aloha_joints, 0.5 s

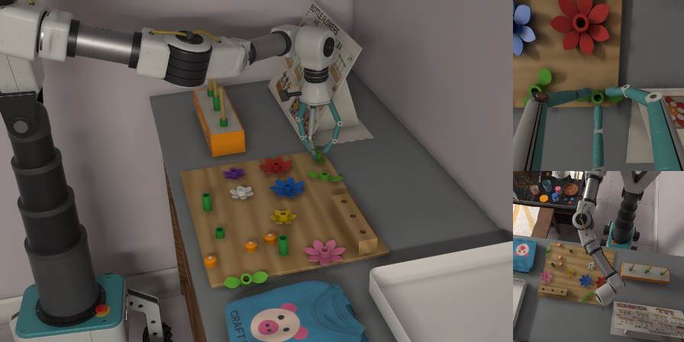R joints 73 7 -87 52 75 -80 -19, 709 -29 827, 0 0 -100, 42 91 0, 28, tips 0 -19 200, 17 10 199, -19 11 200. Torso joints 410. Base. Camera 401 -1555 1709, 8 85 -52, 99 -13 -5
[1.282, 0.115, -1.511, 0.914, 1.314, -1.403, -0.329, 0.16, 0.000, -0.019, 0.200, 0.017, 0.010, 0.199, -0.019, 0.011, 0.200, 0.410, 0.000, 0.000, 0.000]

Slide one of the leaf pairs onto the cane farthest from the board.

[1.291, 0.113, -1.540, 0.909, 1.336, -1.386, -0.328, 0.01, 0.000, -0.005, 0.196, 0.000, 0.000, 0.195, -0.001, 0.000, 0.194, 0.410, 0.000, 0.000, 0.000]
